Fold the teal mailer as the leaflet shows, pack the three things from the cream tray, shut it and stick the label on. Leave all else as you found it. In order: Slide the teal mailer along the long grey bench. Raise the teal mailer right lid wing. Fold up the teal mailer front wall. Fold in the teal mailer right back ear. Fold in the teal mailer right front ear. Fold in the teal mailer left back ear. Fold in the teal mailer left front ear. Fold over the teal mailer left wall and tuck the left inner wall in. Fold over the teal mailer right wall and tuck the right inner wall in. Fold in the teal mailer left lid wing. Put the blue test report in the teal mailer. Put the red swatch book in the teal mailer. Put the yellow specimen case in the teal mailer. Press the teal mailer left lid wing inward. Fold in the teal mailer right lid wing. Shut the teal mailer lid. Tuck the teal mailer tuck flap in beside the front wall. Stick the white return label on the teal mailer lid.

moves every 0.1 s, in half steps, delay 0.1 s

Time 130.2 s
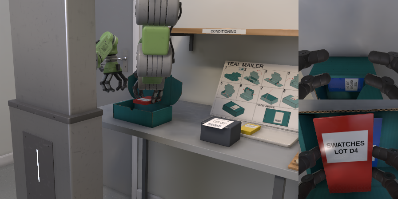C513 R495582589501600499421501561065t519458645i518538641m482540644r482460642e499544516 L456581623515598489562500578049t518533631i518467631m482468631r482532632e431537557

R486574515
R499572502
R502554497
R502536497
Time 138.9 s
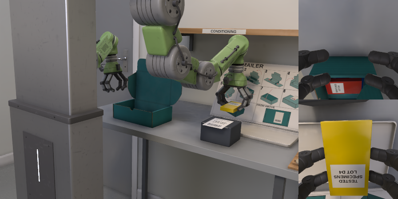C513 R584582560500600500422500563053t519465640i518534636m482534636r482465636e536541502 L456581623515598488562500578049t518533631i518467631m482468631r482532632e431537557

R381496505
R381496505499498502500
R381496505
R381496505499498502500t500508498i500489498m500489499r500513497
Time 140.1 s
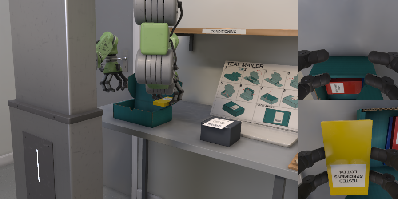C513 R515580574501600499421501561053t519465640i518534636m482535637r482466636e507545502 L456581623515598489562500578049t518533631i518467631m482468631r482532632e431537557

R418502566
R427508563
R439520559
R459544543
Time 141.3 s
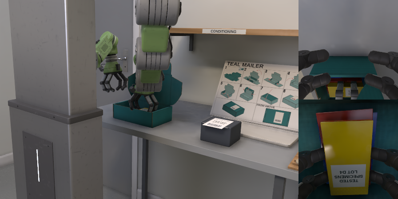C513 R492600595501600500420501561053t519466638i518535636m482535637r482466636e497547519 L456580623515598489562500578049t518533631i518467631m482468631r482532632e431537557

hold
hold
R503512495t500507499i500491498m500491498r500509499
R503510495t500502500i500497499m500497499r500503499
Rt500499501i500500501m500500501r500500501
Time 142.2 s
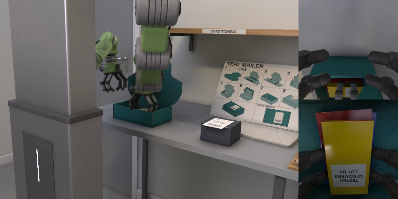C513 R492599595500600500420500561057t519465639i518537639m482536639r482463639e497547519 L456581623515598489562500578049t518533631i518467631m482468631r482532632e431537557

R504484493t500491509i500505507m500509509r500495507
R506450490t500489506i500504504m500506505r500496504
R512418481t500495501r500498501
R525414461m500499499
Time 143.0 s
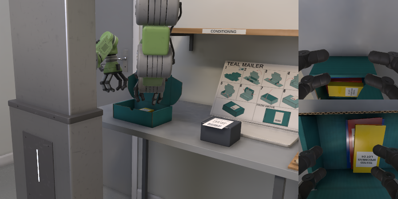C513 R498582586500600501420499560071t519456647i518543647m482543647r482457646e500547513 L456580623515598489562500578049t518533631i518467631m482468631r482532632e431537557

hold
R537498467501488503500t500503496i500498496m500498496r500503496 Lt500501503i500497504m500497504r500504504
R572492434504478505500t500507491i500492489m500492489r500508489 Lt500505508i500492511m500491511r500509511
R591492416506472506500t500510487i500490485m500490485r500510486 L505498489t500513515i500491513m500491513r500509513
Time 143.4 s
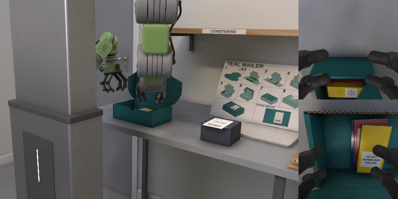C513 R502582582499600501417499556068t519458644i518542645m482542645r482459644e501546511 L456581624515598488562500578052t518533633i518466634m482466633r482534634e431537557

R591490420507468504500t500510493i500496500m500496500r500503500 L512500481t500516512i500487510m500487510r500514510
R581492440508456503500t500510499i500488499m500488499r500512499 L529508462498498499500t500516507i500484506m500484506r500516506
R571492462513442501500t500498502i500499496m500499496r500501496 L544518442495496497500
R565494475516436501500t500496498i500500493m500500493r500501493 L538524451497496498500
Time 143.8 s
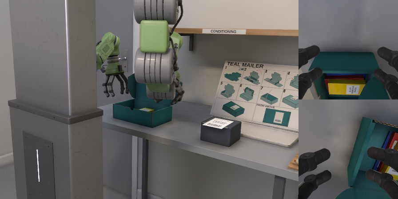C513 R519580569495600506405493532044t519471636i518530638m482530638r482469638e508548496 L460582618515598488562500579087t518551647i518449646m482449646r482552647e432538554

R565494480517434499500t500497495i500504495m500504495r500496495 L522526473497498501500t500503500r500502500
R560498498517434496500t500507496i500493498m500493498r500507498 L508524491
R554502520515434495500t500500499i500500499m500500499r500499499 L502522497
R548504533513436494500t500501500i500496498m500497498r500503498 L501520498
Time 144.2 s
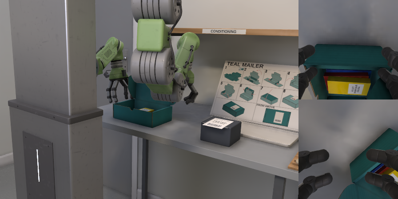C513 R532579567490598515402493484043t519470632i518529632m482529632r482471632e513549491 L464587613516598487561501580096t518556647i518444647m482444647r482555647e432542550

R542504531513444494500t500497499i500504500m500504500r500496500 L499524497r500501500
R526504519509466496500m500503500r500497500 L498524496r500502500
R511502509504486498500 L498524496m500501501
Ri500502500 Lr500503501
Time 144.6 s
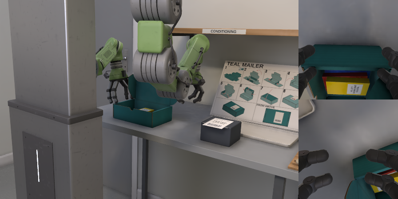C513 R539580572487598518412497453047t519468632i518531631m482531631r482469631e518547496 L464587614517598487561500580096t518556647i518444647m482443646r482554646e432543550

Lm500502501
Lr500504501
hold
Lm500503502r500505501
R501500503
Lr500506501
Lm500503502
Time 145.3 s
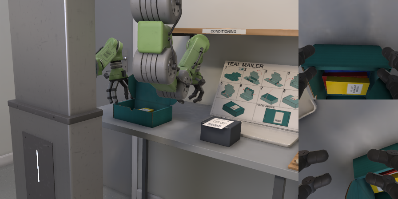C513 R539580573488598518412498452049t519467631i518532631m482532631r482468631e518547496 L465587614517598487561500580096t518556647i518444647m482443646r482554646e432543550

hold
Lr500507501
R491500511 Lm500504502
R476500527 Lm500504501r500508500
R463500540 Lr500508500
R458500544
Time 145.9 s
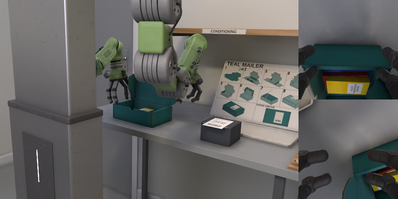C513 R536580576488598518412498452049t519467631i518532631m482532631r482468631e517547498 L464587613517598487561500580096t518556647i518444647m482444647r482555647e432543550

R452502524503512495500 Lr500508500
R445506489509532486500
R444510469512542481500 Lr500509500
R449510475513540482500 Lr500510499
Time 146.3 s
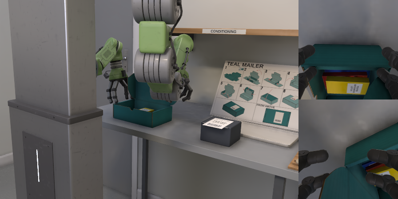C513 R526580578497597523406505465049t519467631i518532631m482532631r482467631e512550498 L464587613518598487560499580096t518556647i518444647m482443647r482554647e432543550

R465508488510530488500 Lm500504501r500510499
R482506498
Rr500504499 Lr500508499
Lr500507499
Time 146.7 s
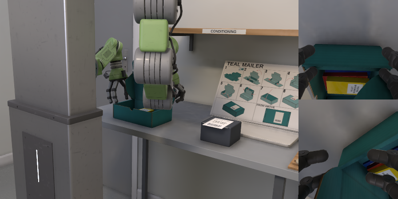C513 R520581575509595528402514483049t519467631i518532631m482532631r482465632e506555489 L464587613517598487560500580096t518556647i518444647m482444646r482557647e432543550

Rr500505499
R486508500504512498500
R462518500512536496500r500505499 Lr500506499
R445522508520554494500r500505499
R447514523522562495500
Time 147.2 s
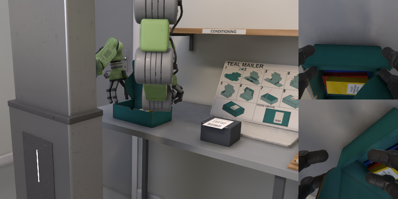C513 R517582575513594531401516495049t519467631i518532631m482532631r482466631e504557487 L464587613517598487560500580096t518556647i518444647m482443646r482557646e432543550

R457502542522556499500r500505500 Lr500505500
R460494555517544503500
R466492569513534506500
R474494578511528509500 Lr500504501
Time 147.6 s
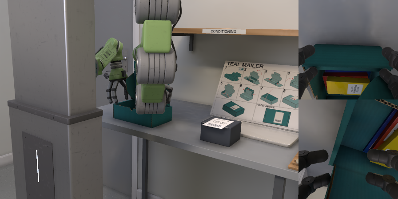C513 R508583582528589537407515535049t519467631i518532631m482532631r482468631e499559490 L464587613517598486561500580096t518556647i518444647m482444646r482558646e432543550

R490498576508520510500
R504502564505512508500
R512502545502506504500r500503499 Lr500504500
Rr500501499 Lm500504502r500503500
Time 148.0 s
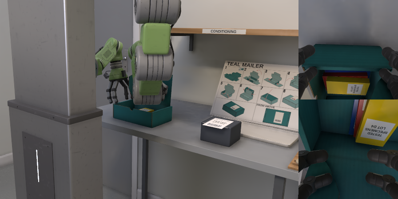C513 R505582597529588537414507550049t519467631i518532631m482532631r482470631e497554502 L464587613517598487560500580096t518556647i518444647m482444646r482557647e432543550

R500500496
R493500470499494497500r500499500
R493502451498490496500
R500502443494484494500r500497501
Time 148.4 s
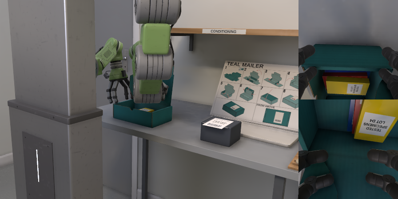C513 R505582597529588537414507550049t519467631i518532631m482532631r482471630e496554502 L464587614517598486560500580096t518556647i518444647m482443647r482557646e432543550

R512502444493482493500r500497501
R523500448493482493500r500497501 Lr500503501
R531500455492478495500 Lr500502501
R534500465487472494500
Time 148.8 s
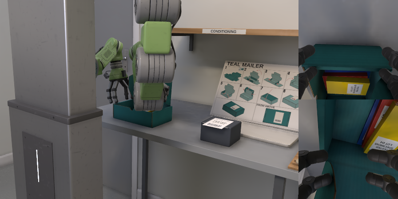C513 R507582585529588538409513539049t519467631i518532631m482532631r482468631e498558492 L464587613517598486560501580096t518556647i518444647m482443647r482557646e432543551

R521502459488474497500 Lm500505501
R498502440491484499500
R477496428496490495500 Lr500502500
R464482437499490490500
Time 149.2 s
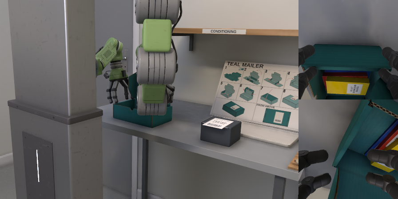C513 R511582575524590536404517523049t519467631i518532631m482532631r482467631e500560484 L464587614517598487560500580096t518556647i518444647m482443647r482557647e432543550

R457460471502480478500
R456434517504466464500
R455418549504458456500 Lr500500501
R457412560504456453500
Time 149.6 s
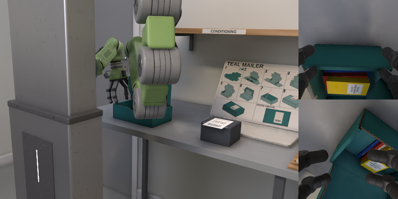C513 R503574569532585542405531509049t519467631i518532631m482532631r482467631e498559478 L464587613517598486560500580096t518556647i518444647m482444646r482558646e432543550

R471416557501454453500
R496422552495454452500 Lr500500501
R517430548490456451500
R525434547489456450500
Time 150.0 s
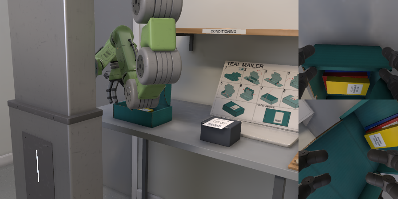C513 R497556580543572554423561480049t519467631i518532631m482532631r482467631e492553487 L464587613517598486560500580096t518556647i518444647m482443646r482557646e432543550

R525438542489458453500 Lm500506502
R524446537489464458500 Lr500499502
R518460528493474470500
R508484514498488485500 Lr500499501
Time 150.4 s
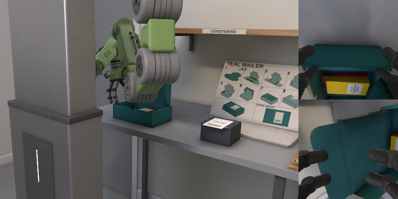C513 R502543589549562562456578456049t519467631i518532631m482532631r482467631e491549492 L464587613517598486560500580096t518556647i518444647m482443647r482557646e432543550

R502498504
hold
Lr500499501
hold
